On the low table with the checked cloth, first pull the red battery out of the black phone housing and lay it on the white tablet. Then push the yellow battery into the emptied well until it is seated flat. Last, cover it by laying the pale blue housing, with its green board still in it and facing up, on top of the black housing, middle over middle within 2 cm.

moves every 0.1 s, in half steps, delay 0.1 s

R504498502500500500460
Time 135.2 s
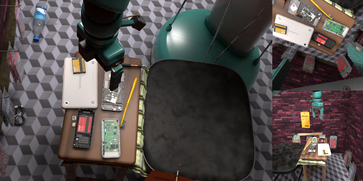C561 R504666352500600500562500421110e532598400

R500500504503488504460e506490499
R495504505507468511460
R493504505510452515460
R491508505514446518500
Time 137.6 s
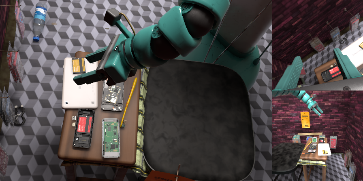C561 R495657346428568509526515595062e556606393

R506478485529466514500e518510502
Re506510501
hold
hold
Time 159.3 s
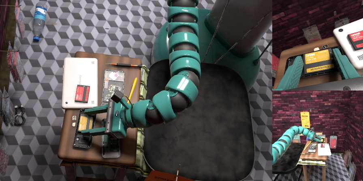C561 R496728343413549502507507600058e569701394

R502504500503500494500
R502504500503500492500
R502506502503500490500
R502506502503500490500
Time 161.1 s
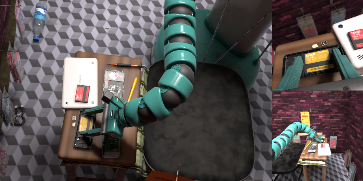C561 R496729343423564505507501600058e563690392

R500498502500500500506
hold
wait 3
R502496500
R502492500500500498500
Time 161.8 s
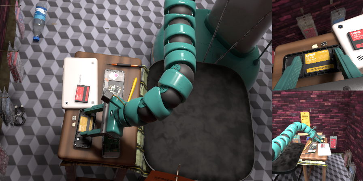C561 R496729343423564505507500600064e563690392

R500488500
R498488502
hold
R500494500
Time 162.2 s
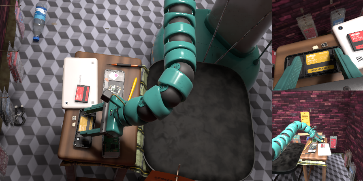C561 R496727343424564506507500600064e562688392

R502496500500500500480
hold
hold
R500498500
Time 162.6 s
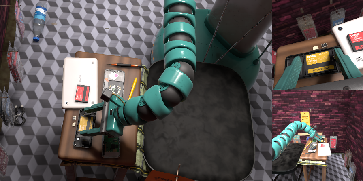C561 R496727343424565506507500600060e562688392

hold
R500502500
R500506502
R500510502
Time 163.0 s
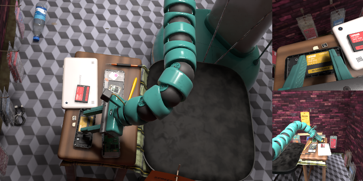C561 R496727343424564506507500600044e562688392

R500508502
R500508500
R500512500
R502512502
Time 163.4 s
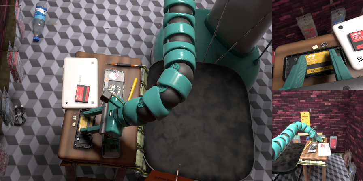C561 R496729343423564505507500600044e562689392

R502510502
hold
hold
R502490502
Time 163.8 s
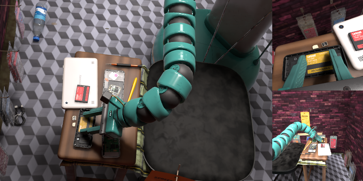C561 R495729343423564505507500600044e562689392

R502470502
R502452502491506493500
R506450501481514488523
R508468497468526480500
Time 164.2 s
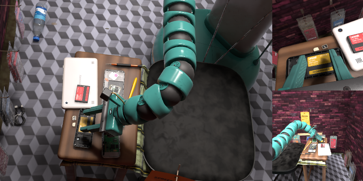C561 R496725343425566505509502600044e561686392

R513488495459536473500
R517502494455540468500
R521504490456540466500
R524504489458542467500
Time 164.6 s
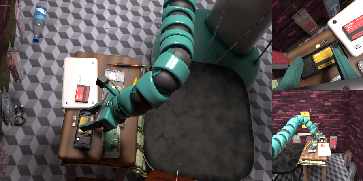C561 R498721342439579502533524591067e557678392

R526502485460542465500
R528500483460544463500
R528500481462544463500
R533500480464544461500
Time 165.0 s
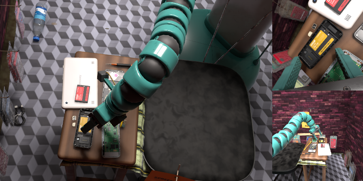C561 R503722339460591492566535567067e551674393

R535500480469544460500
R535502480471544458500
R537506478471544456500
R535510480473544454500
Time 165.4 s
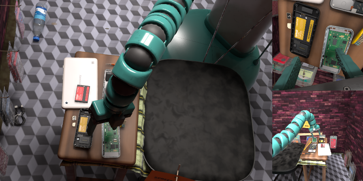C561 R510722335482596479591524534067e544673396

R535512480475540457500
R522508488485526472500
hold
R502498500
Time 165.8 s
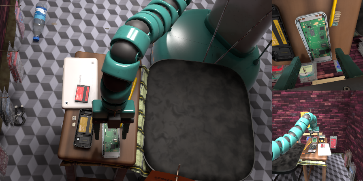C561 R516725331501594467600501506067e538679400

hold
hold
R502516500
R504530502
R504536502
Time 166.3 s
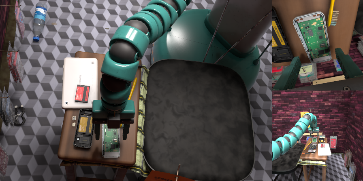C561 R516725331502594466600500505067e538679400

R504528502498500500500
R502516500
R500506500
hold
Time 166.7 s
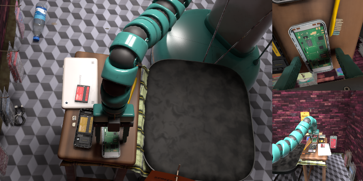C561 R517731331502594466600500505067e538685401

R502498500500500502497
hold
R502498500500500500500
R500498500500500500497
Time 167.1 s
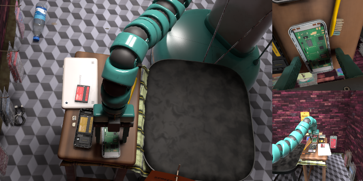C561 R517732331502594466600500505064e539685401

hold
R502498500500500500497
hold
R502498502500500500497
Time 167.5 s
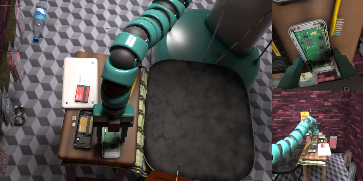C561 R517732331502594466600500505058e539685401

hold
R500498500500500500497
hold
R500498500500500500497
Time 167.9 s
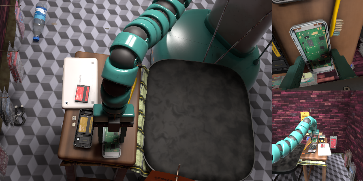C561 R517732331502594466600500505053e538685401

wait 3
R502498500
hold
hold
R502480500
R498464502
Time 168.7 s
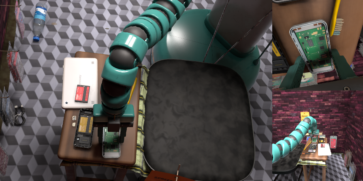C561 R517731331502594466600500505052e538685401

R479458508500504500500
R458466515500508500500
R439480521500512500500
R433492524500514500500
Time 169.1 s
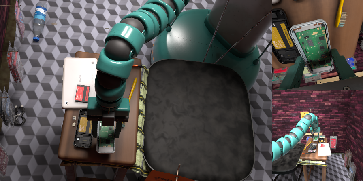C561 R511724333501594466600500502052e536679402

R433502524500514500500
R441508519500514502500e479490508
R462520512e490502503
R487528505e496516502
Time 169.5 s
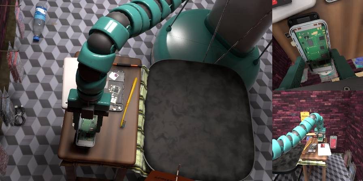C561 R498725337497594466600500492052e530676404

R500522502e500518502
R500510500
R502502500
hold
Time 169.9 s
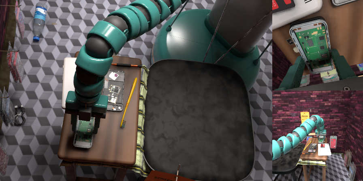C561 R497729337497594466600500492052e529678404

hold
hold
R500500500500500500510
hold
hold
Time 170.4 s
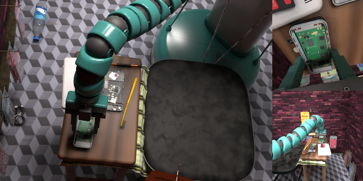C561 R497729337497594466600500492052e529678405

hold
hold
hold
R502488500500500500514
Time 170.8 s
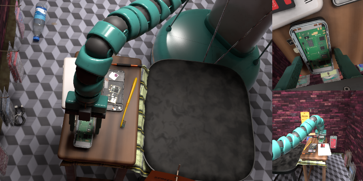C561 R497730337497594466600500492062e529678405

R502472500
R503452508
R504434521
R504426535
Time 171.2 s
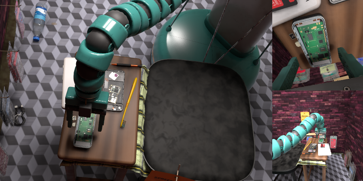C561 R497723338497594466600500492076e529675405

R505426543
R505436541e498476518
R504448533e513464510
R505466523e522466501
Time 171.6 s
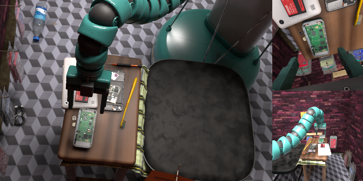C561 R498709346496594465600501491076e528672409

Re516478498
R503498504
hold
hold
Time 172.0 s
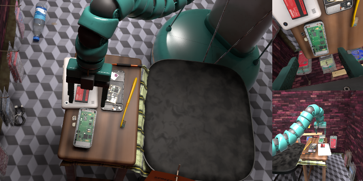C561 R498706349497594466600500492076e531667409

hold
hold
hold
hold
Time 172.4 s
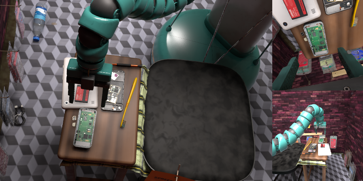C561 R498706349497594466600500492076e531667409

hold
hold
hold
hold
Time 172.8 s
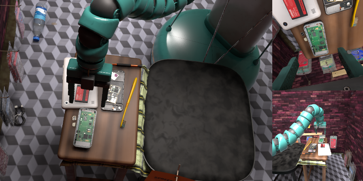C561 R498706349497594466600500492076e531667409

done
